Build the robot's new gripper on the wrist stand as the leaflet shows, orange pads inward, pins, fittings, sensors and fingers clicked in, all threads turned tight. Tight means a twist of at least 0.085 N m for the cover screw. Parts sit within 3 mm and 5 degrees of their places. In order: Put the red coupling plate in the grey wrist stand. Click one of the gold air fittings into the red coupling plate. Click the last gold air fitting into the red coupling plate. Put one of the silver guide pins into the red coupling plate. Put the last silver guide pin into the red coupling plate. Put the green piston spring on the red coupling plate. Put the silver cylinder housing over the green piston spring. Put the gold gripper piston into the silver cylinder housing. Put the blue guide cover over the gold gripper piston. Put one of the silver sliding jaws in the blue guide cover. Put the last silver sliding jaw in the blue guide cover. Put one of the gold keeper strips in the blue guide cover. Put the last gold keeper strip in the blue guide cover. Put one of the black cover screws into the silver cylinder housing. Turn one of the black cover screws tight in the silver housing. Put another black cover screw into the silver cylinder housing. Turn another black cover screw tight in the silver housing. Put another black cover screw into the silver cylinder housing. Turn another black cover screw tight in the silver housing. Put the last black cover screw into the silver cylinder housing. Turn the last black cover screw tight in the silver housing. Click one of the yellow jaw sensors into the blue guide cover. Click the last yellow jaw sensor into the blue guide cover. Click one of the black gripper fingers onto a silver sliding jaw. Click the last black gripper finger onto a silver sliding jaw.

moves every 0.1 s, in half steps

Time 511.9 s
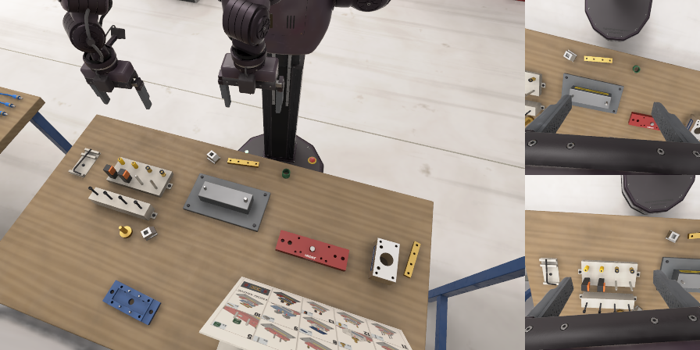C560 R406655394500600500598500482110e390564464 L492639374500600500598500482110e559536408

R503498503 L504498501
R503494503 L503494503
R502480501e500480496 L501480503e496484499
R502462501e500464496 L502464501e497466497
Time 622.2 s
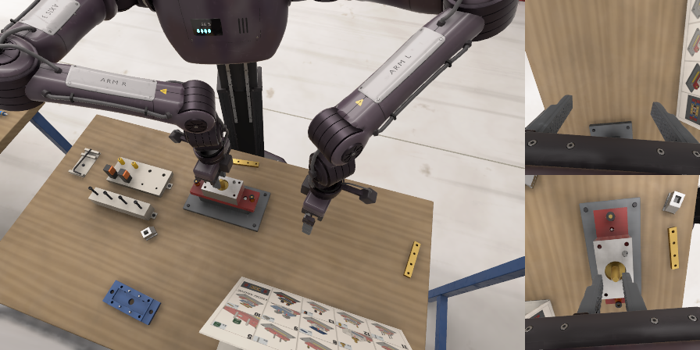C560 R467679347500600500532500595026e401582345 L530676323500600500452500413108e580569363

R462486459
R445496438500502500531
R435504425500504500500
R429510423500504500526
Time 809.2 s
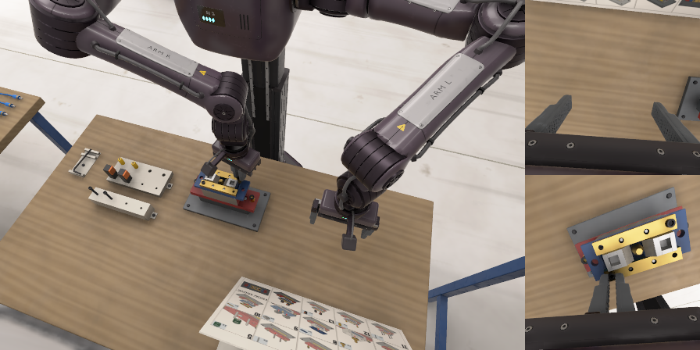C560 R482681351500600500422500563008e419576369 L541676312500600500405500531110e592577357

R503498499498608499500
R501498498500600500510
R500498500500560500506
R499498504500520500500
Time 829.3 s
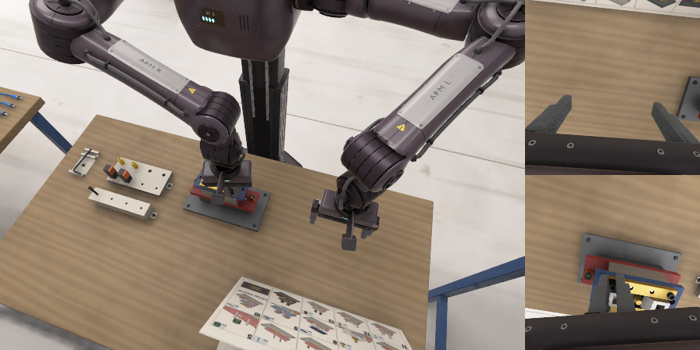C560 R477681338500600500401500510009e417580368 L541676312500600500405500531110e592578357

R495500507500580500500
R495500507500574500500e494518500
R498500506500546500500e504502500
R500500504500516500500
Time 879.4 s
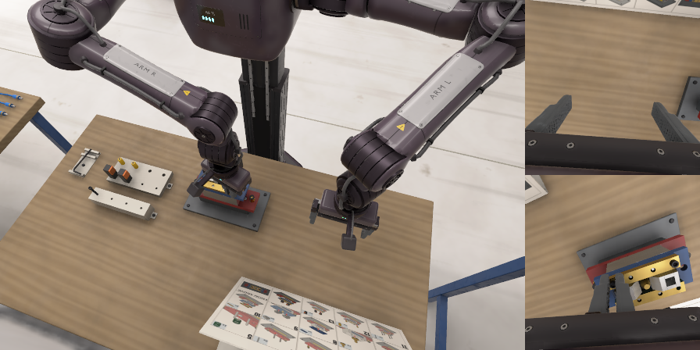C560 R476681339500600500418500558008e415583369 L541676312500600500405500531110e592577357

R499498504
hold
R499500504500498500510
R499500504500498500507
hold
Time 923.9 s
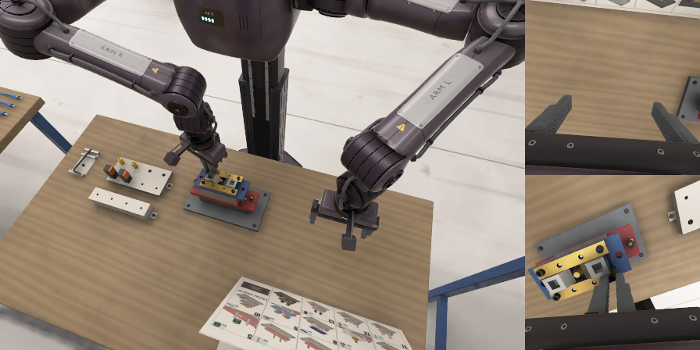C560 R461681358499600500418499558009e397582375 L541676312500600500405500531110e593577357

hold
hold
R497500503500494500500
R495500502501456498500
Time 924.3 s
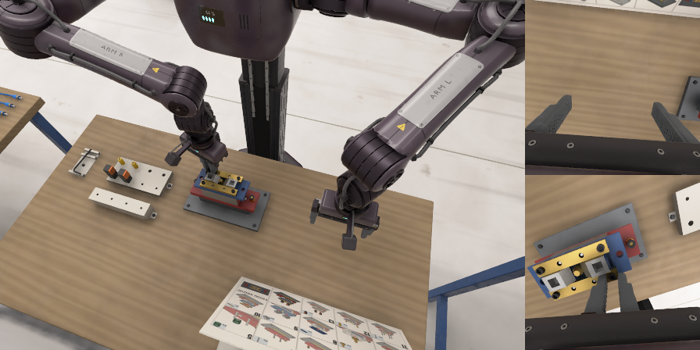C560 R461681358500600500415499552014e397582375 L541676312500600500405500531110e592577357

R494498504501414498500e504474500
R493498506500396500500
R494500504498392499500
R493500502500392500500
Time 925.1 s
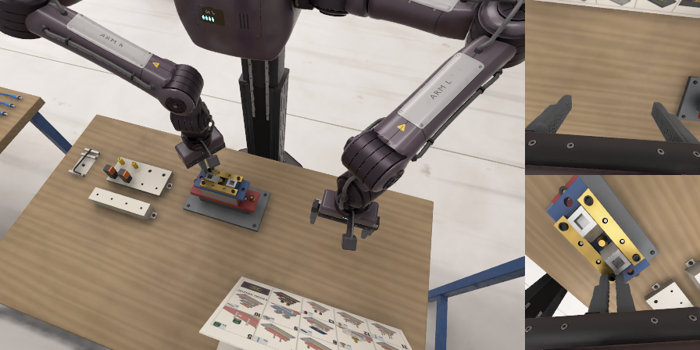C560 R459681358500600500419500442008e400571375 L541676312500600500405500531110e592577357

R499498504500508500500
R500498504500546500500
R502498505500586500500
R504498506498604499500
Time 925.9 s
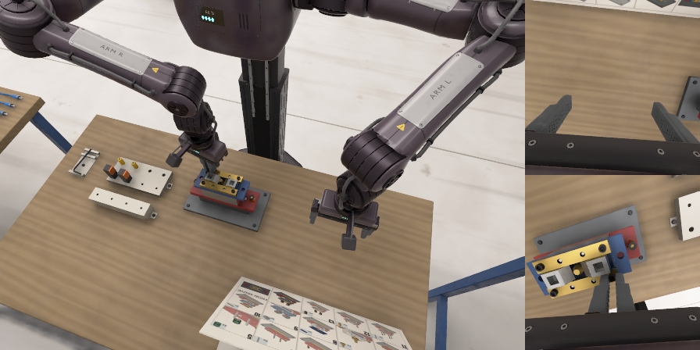C560 R461681358499600500417499555008e397581375 L541676312500600500405500531110e592577357

hold
hold
R499498504498492499500
R497500503500454500500
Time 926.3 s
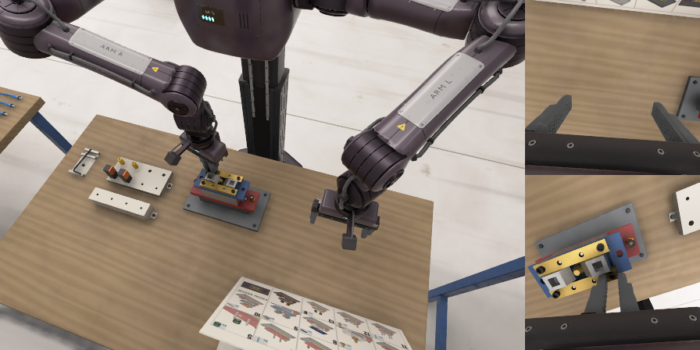C560 R461681358500600500415500552014e397581375 L541676312500600500405500531110e592577357

R492500503500414500500
R493498502501396498500e506470500
R494498504501392498500
R495498502500392500500
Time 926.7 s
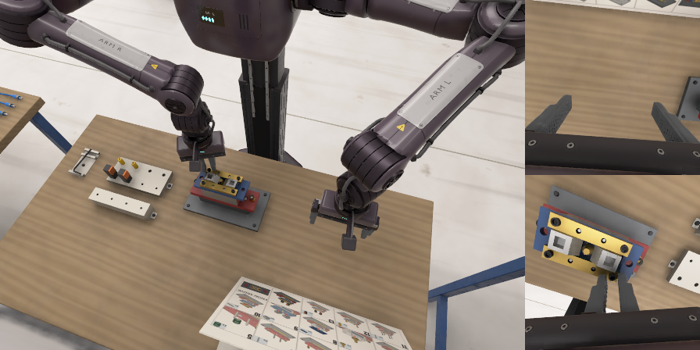C560 R460681358500600500403500476014e398576375 L541676312500600500405500531110e592577357

R493498502500400500486
R496500500500440500500
R497500503500480500500
hold
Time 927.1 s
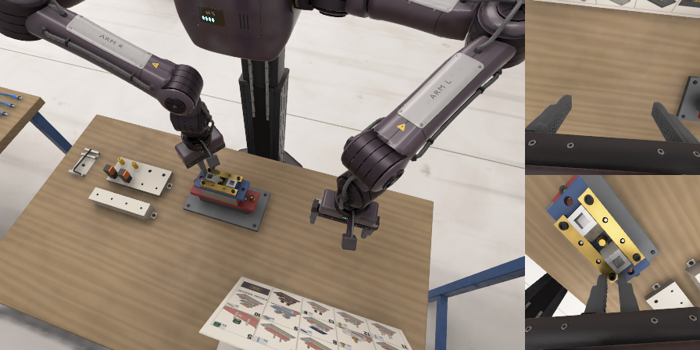C560 R459681358500600500419500441013e399572375 L541676312500600500405500531110e592577357

hold
R499498502
R499498502500508500500
R501498503498546499500e498508499
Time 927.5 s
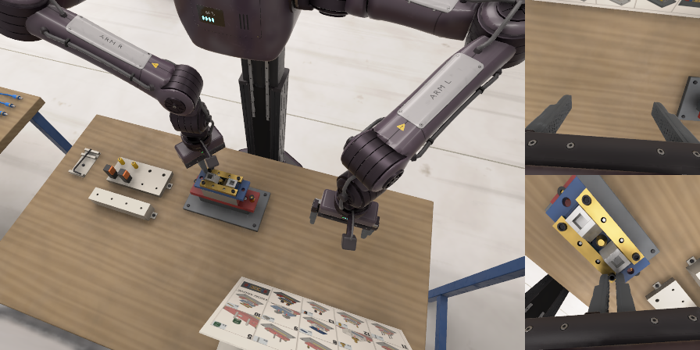C560 R459681358500600500415500448009e399572375 L541676312500600500405500531110e592577357

R505498504498588499500
R505498504500604500500
R506498502500606500500
R506498502498606499500e498526499
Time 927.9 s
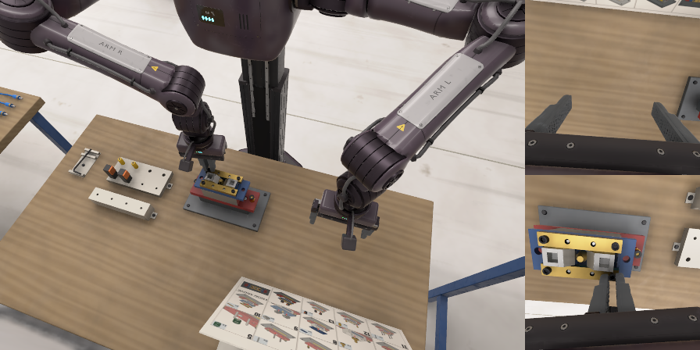C560 R461681358500600500403500524009e397578375 L541676312500600500405500531110e592577357

R504498500498600499510
R502498501500562500506
hold
hold
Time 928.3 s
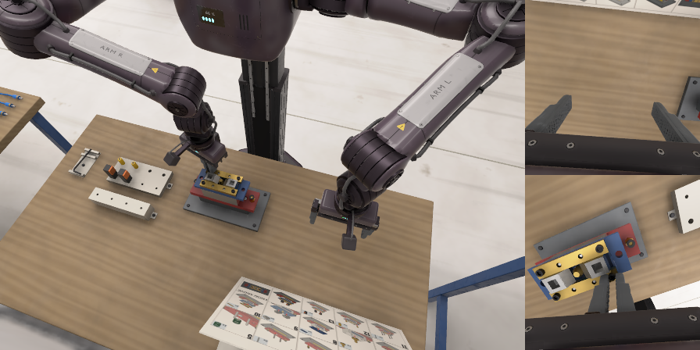C560 R461681358500600500419500558014e397582375 L541675312500600500405500531110e593578357

hold
hold
R499500504500492500500
R496500505500454500500
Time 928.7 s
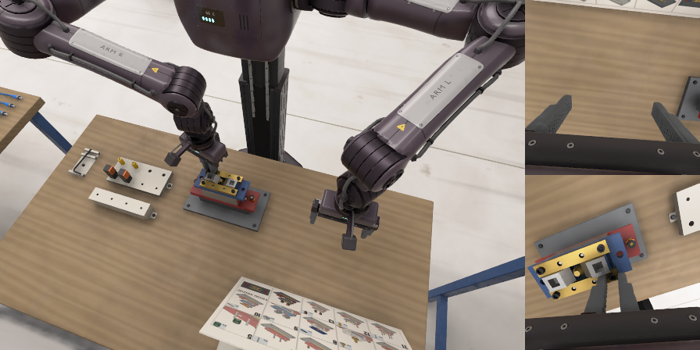C560 R461681358500600500414500552015e397581375 L541676312500600500405500531110e592578357

R494498504500414500500
R494498504500396500500
R494498504500394500500e512468498
R495500502501394498500
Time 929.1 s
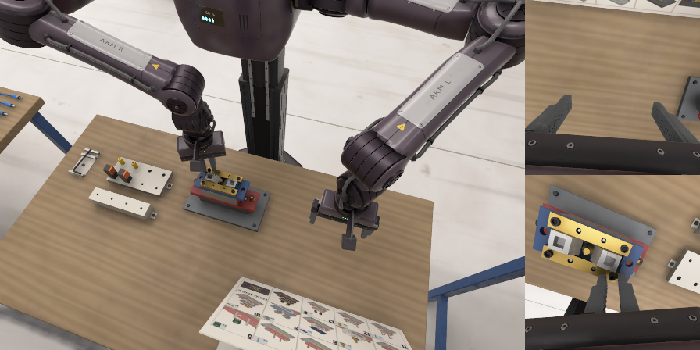C560 R460681358499600500403500476015e398576375 L541675312500600500405500531110e592577357

R493500502501400498485
R493498502500438500500
hold
hold
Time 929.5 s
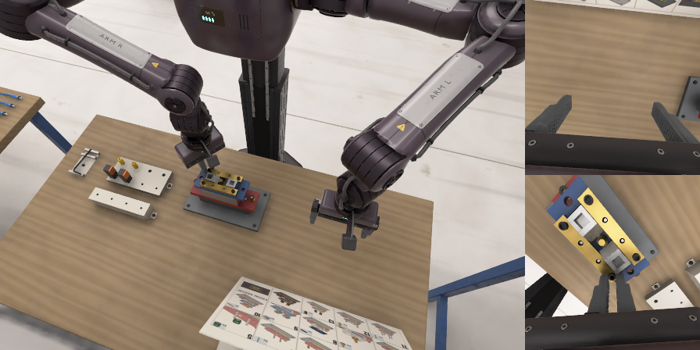C560 R459681358500600500419500442009e399572375 L541676312500600500405500531110e592577357

hold
hold
R499500502500508500500
R500500504498546499500
R505500504498586499500e492524499
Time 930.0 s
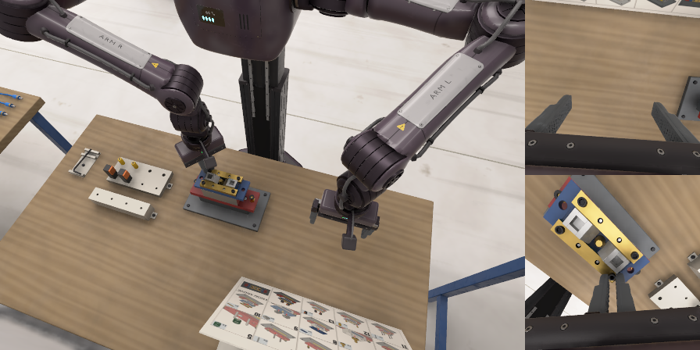C560 R460681358500600500411500455009e398573375 L541676312500600500405500531110e592577357

R505500504500604500500
R506500502500606500500
R506500502500606500500e496526499
R504500501500600500510
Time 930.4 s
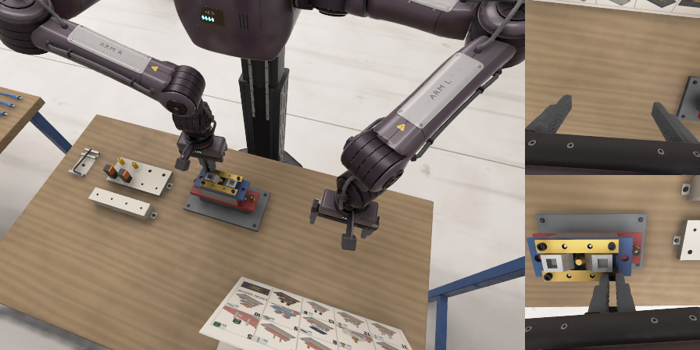C560 R461681358500600500406500534009e397579375 L541676312500600500405500531110e592577357

R504500501498562499506
hold
R499498502500502500500
R499498504500492500500
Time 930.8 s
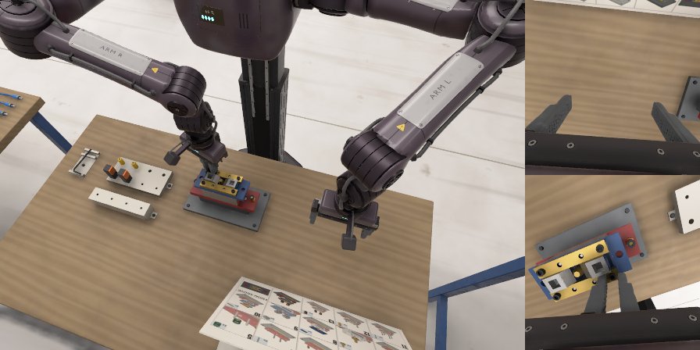C560 R461681358500600500419500558015e397582375 L541676312500600500405500531110e592577357

R497498503500454500500
R494500504500414500500
R491500505500396500500
R492498503501392498500e511466500
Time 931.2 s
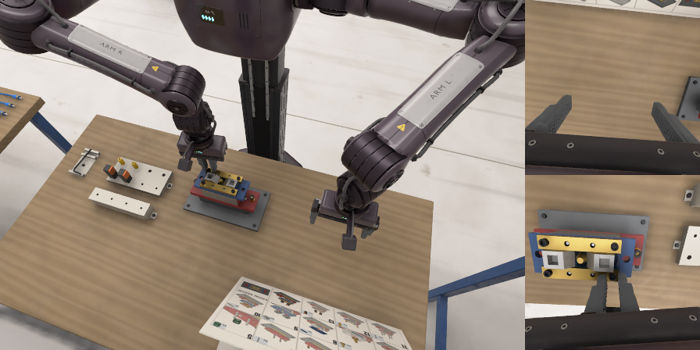C560 R460681358499600500400499507015e397578375 L541676312500600500405500531110e592577357

R493498502501392498500
R495498502500400500485
R497498501500440500500
R497498501500480500500
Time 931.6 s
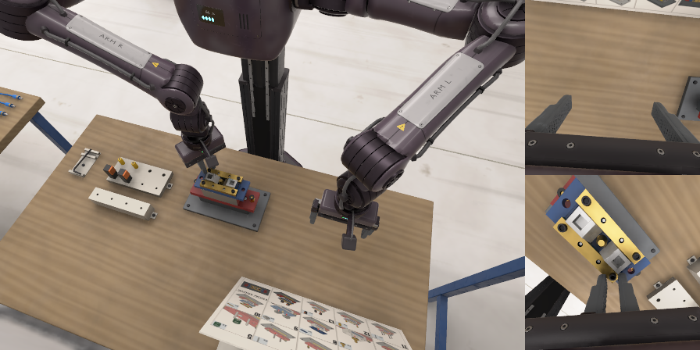C560 R460681358500600500418500443015e399572375 L541676312500600500405500531110e592577357

hold
hold
hold
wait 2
R500500504500546500500
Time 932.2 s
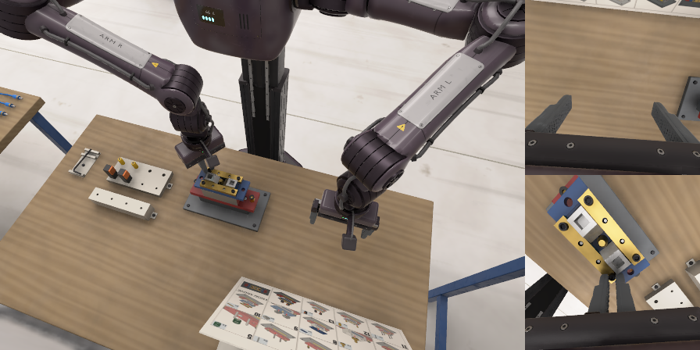C560 R459681358500600500419500442009e399572375 L541676312500600500405500531110e592577357

R504500506500592500500
R505500504500606500500e492528499
R505500504500606500500
R506500502498608499500
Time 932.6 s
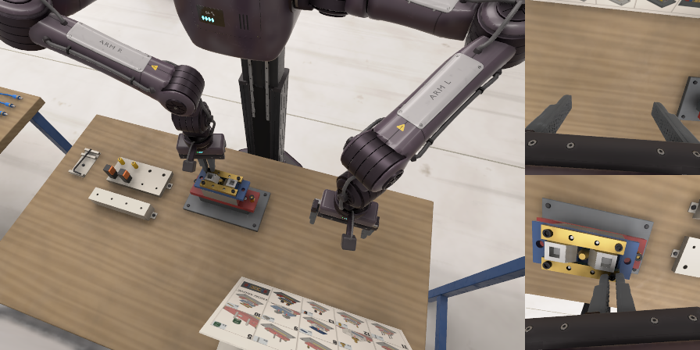C560 R460681358500600500401500514009e397578375 L541676312500600500405500531110e592577357

R506500502498600499510
R503500503500562500506
hold
hold
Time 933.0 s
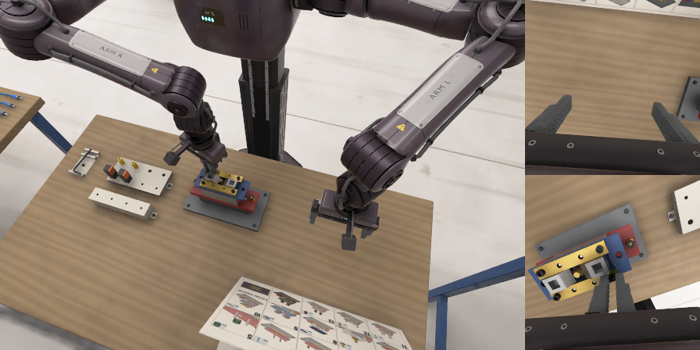C560 R461681358499600500419500558010e396582375 L541676312500600500405500531110e592577357

hold
R499498502
R497498501500492500500
R495498502500454500500e503480499
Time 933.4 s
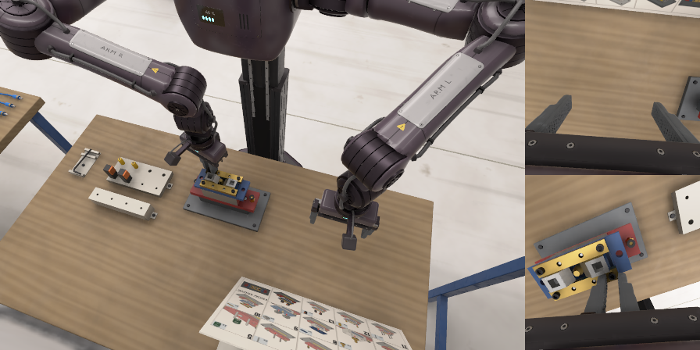C560 R461681358500600500417499556015e396582375 L541676312500600500405500531110e592577357

R494498504500414500500
R494498504500396500500
R494500504501394498500
R493498502501394498500
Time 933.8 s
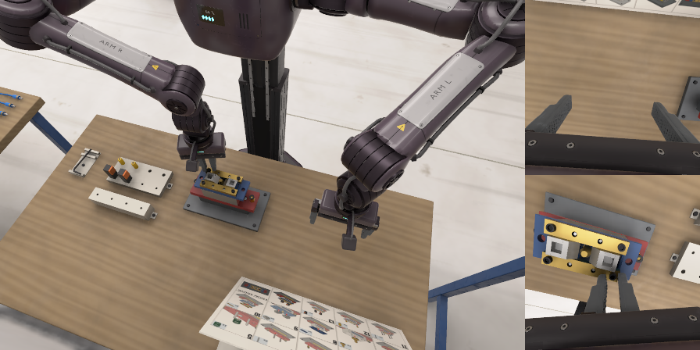C560 R460681358500600500401500486015e398576375 L541676312500600500405500531110e592577357

R494498500500400500485e513468499
R496500500500438500500
R497498501500480500500
R499498504
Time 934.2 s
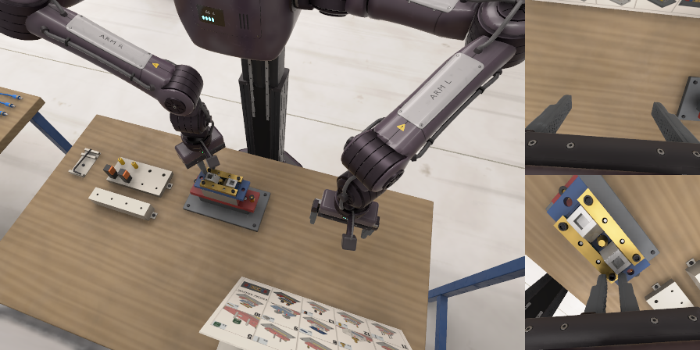C560 R459681358500600500419500442011e399572375 L541676312500600500405500531110e592577357

hold
hold
R499498504500508500500
R500498504500546500500
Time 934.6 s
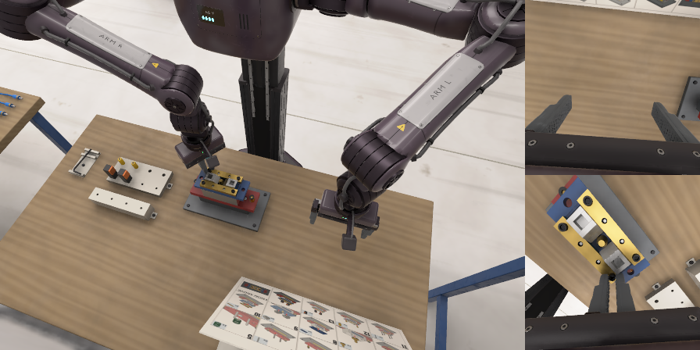C560 R459681358500600500417500444009e399572375 L541676312500600500405500531110e592577357

R502498505498586499500
R504498506498604499500
R505498504500606500500e496528499
R506498502500606500500
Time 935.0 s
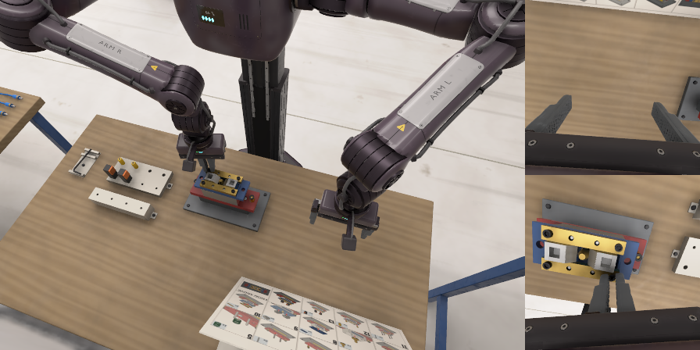C560 R460681358500600500401500514009e397578375 L541676312500600500405500531110e592577357

R506498502500600500510
R503498503500562500506
hold
R500498504500502500500
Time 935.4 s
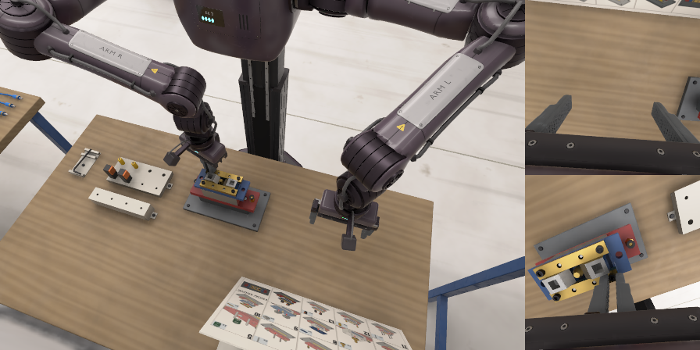C560 R461681358500600500419499558015e396582375 L541676312500600500405500531110e593577357

hold
hold
R497500501500492500500
R497500503500454500500
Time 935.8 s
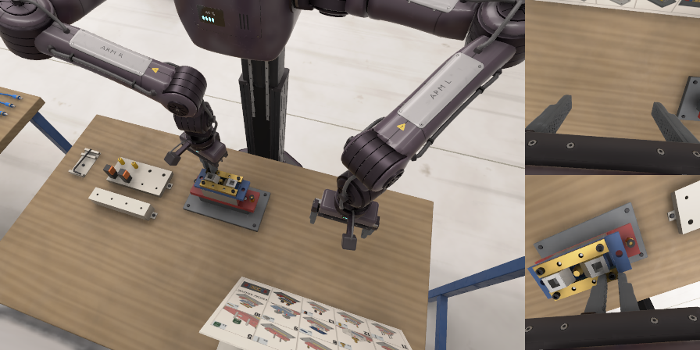C560 R461681358499600500417499556015e396582375 L541676312500600500405500531110e592577357

R494500504501414498500e504472500
R492498503501396498500
R494498504500394500500
R495498502500392500500
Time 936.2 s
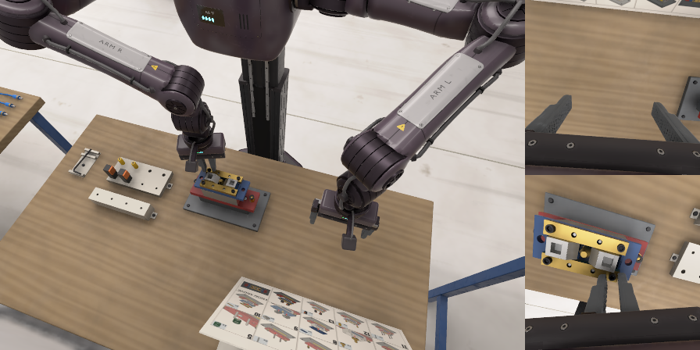C560 R460681358500600500401500486015e398576375 L541676312500600500405500531110e592577357

R494498500500400500485
R494498500498440499500
R497500503500480500500
hold
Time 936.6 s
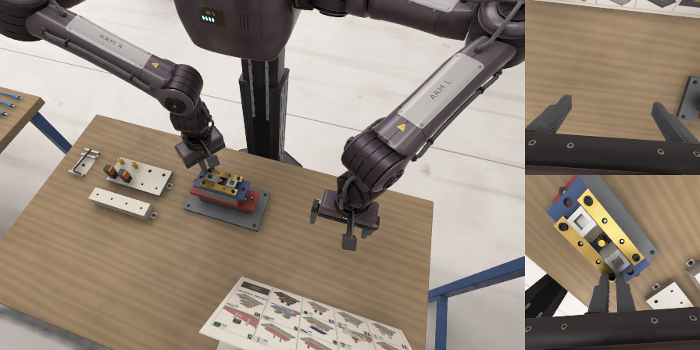C560 R459681358500600500419500442008e399572375 L541676312500600500405500531110e592577357

R499500504500508500500
R500500504500546500500e494510500
R502500505500586500500
R504500506498604499500
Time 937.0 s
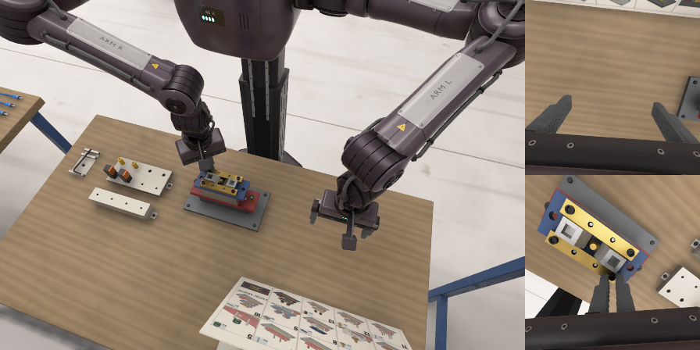C560 R460681358499600500407500463008e398575375 L541676312500600500405500531110e592577357

R505500504498608499500e494528500
R506500502500608500500
R506498502500598500510
R503498503501560498506
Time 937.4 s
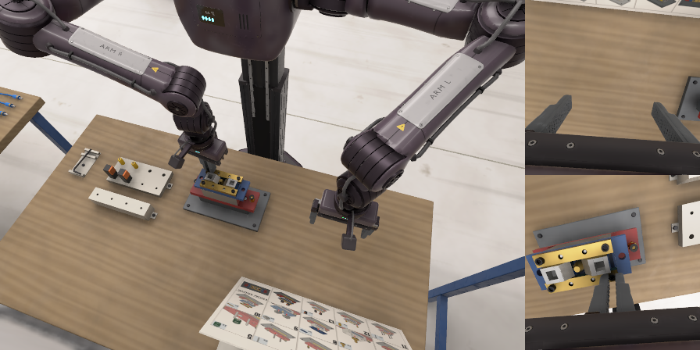C560 R461681358499600500410499543008e397581375 L541676312500600500405500531110e592577357

R501498503501520498500
hold
hold
hold
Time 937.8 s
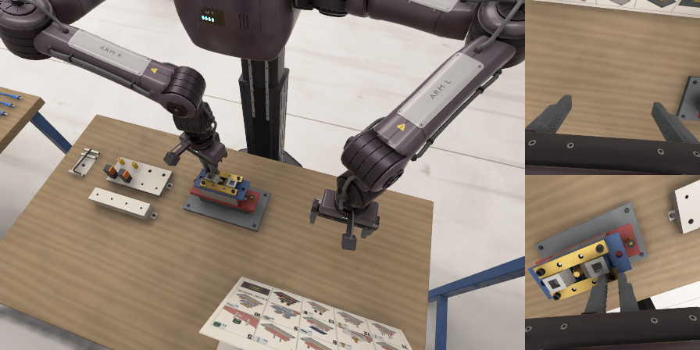C560 R461681358500600500418500558014e396582375 L541676312500600500405500531110e592577357

R499500502500492500500
R497500503500454500500
R494500504500414500500e510474497
R491498505500398500500
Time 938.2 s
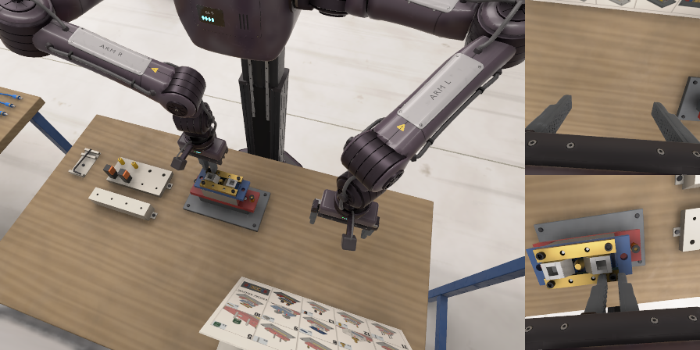C560 R461681358500600501404500527014e397579375 L541676312500600500405500531110e592577357

R492498503500394500500
R493498502498392499500
R493498502501400498486
R495498502500440500500e509480499
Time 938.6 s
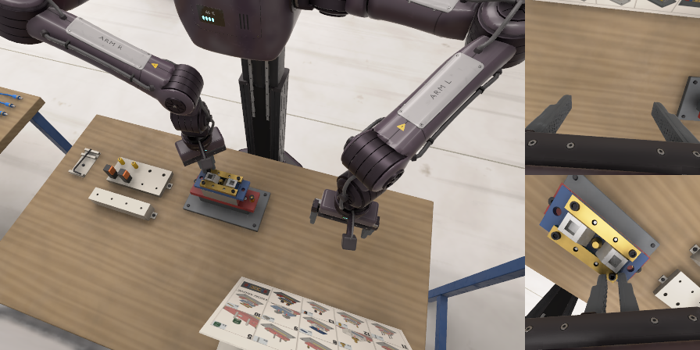C560 R459681358500600500414500449014e398573375 L541676312500600500405500531110e592577357

R497500501500480500500
hold
hold
R499498504
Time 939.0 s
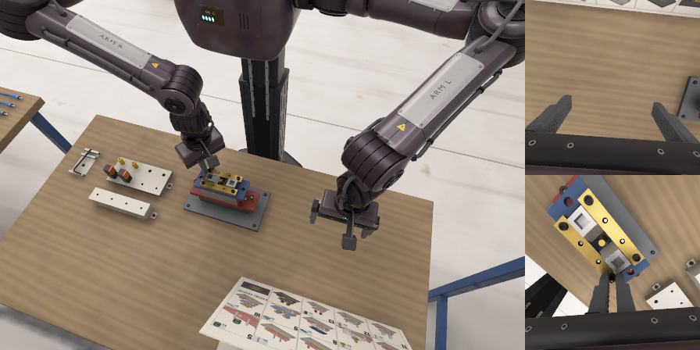C560 R459681358500600500419500442009e399572375 L541676312500600500405500531110e592577357

R499498504500508500500
R500498504498546499500
R502498505498586499500
R505498504500604500500
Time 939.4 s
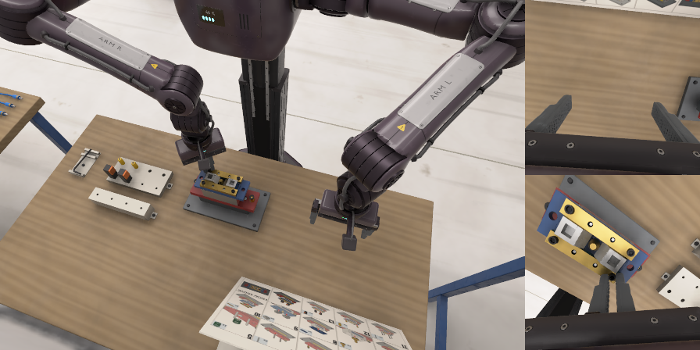C560 R460681358500600500404500473009e398575375 L541676312500600500405500531110e592577357

R505498504500606500500e496526499
R506498502500608500500
R506498502500600500510
R504498501500560500506
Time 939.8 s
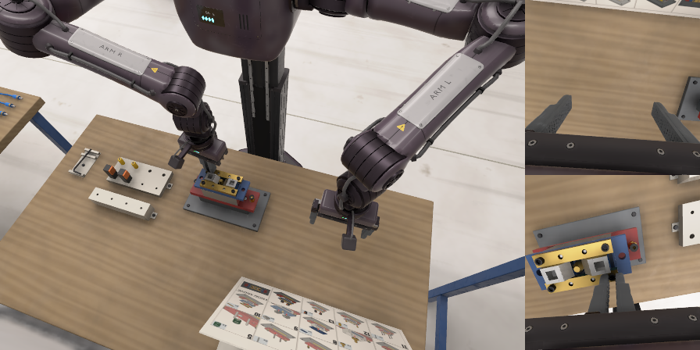C560 R461681358500600500414500551009e396582375 L541676312500600500405500531110e592577357

R501498503500520500500
hold
hold
hold
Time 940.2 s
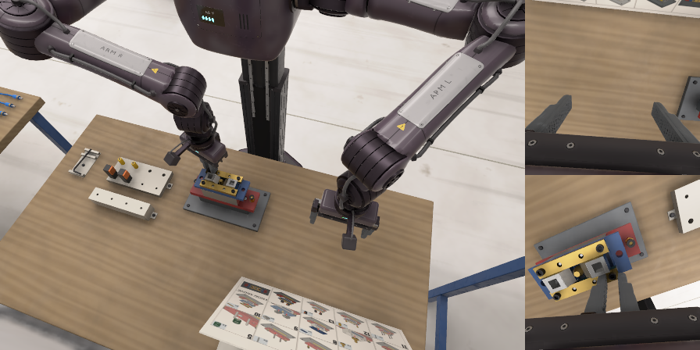C560 R461681358500600500419499558015e396582375 L541676312500600500405500531110e592577357

R497500503498492499500
R496500505498454499500
R494498504500414500500e507476498
R494498504502396501500
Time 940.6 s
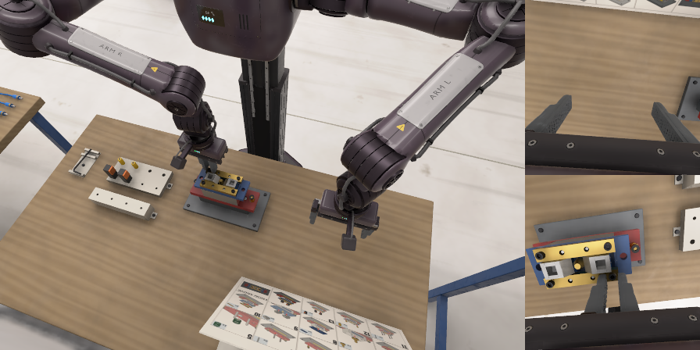C560 R461681358500600500404500527015e397580375 L541676312500600500405500531110e592577357

R494498504500392500500
R493498502500392500500e509468499
R491498501500400500485
R496500500500440500500
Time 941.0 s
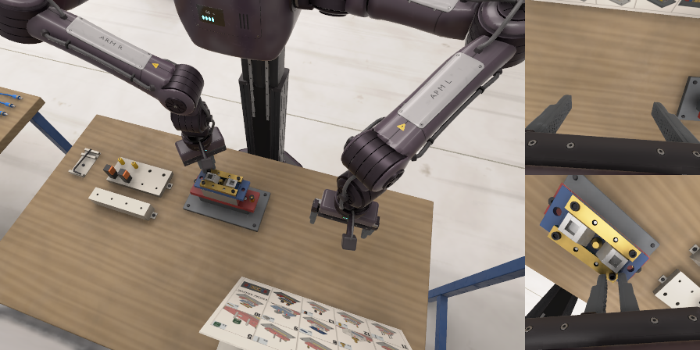C560 R459681358500600500414500449015e399573375 L541676312500600500405500531110e592577357

R499500502500480500500
hold
R499498504
R499498504
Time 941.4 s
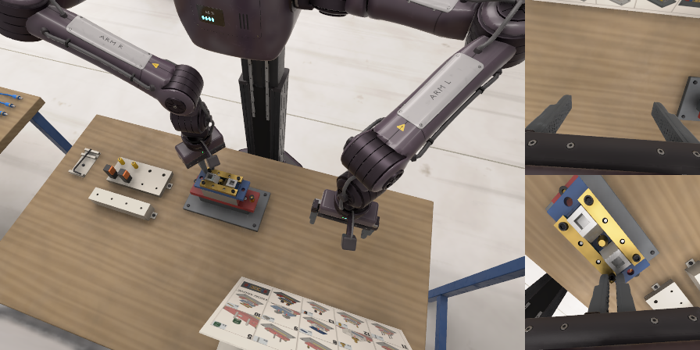C560 R459681358500600500419500442009e399572375 L541676312500600500405500531110e592577357

hold
hold
R500498504500546500500
R504498506500592500500e492524499
R505498504498606499500
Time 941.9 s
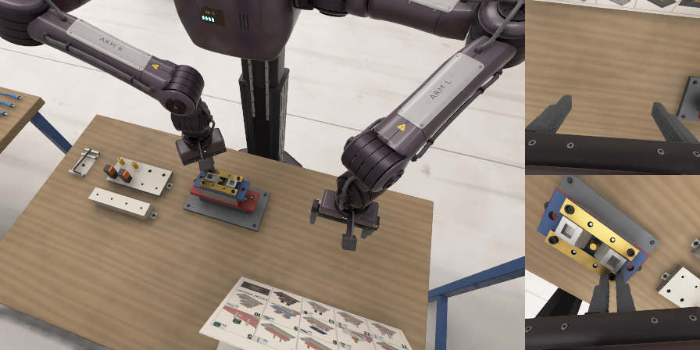C560 R460681358499600500404499473009e398575375 L541676312500600500405500531110e592577357

R505498504498606499500
R506498502500606500500
R506498502501600498510e496520500
R504498501499562497506
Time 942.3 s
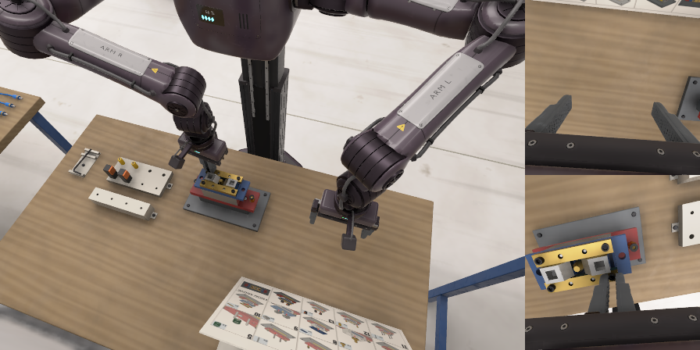C560 R461681358500600500414500550009e396581375 L541676312500600500405500531110e592577357

R501498503498520499500
hold
hold
hold
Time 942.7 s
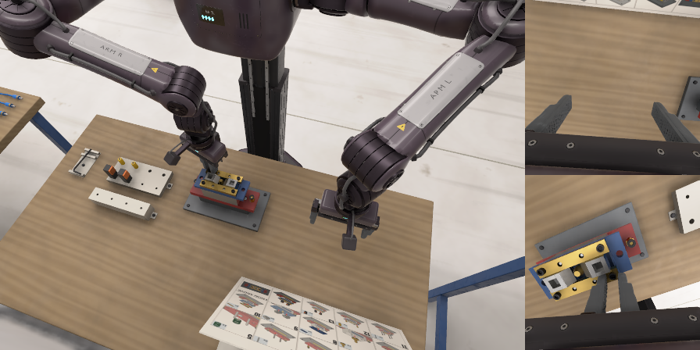C560 R461681358500600500418500558015e396582375 L541676312500600500405500531110e592577357

R497500503500492500500
R494500504500454500500
R494498504500414500500
R494498504500396500500
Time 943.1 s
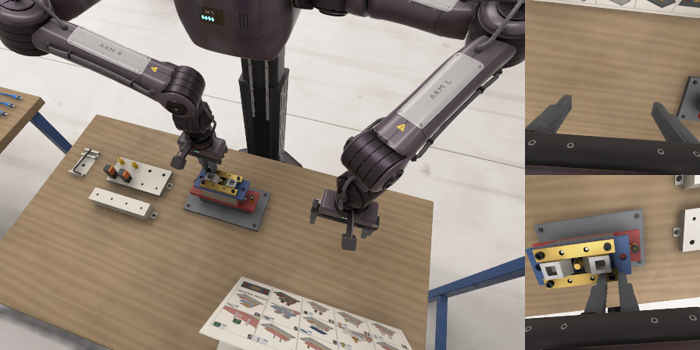C560 R461681358500600500404500527015e397579375 L541676312500600500405500531110e592577357

R494498504500394500500
R493498502500394500500
R494498500500400500485e513468499
R496498500500438500500
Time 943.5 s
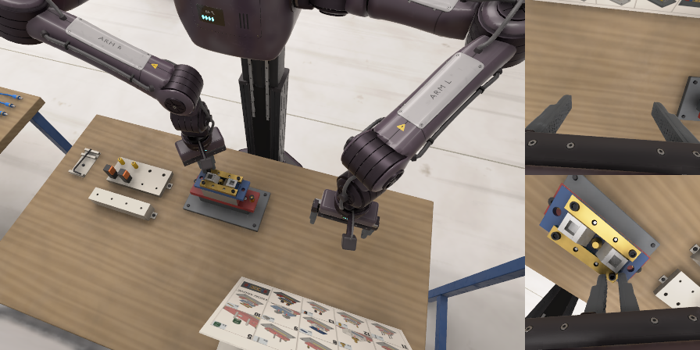C560 R460681358500600500414500449015e399573375 L541676312500600500405500531110e592577357

R497498503500480500500
R499500504
hold
hold
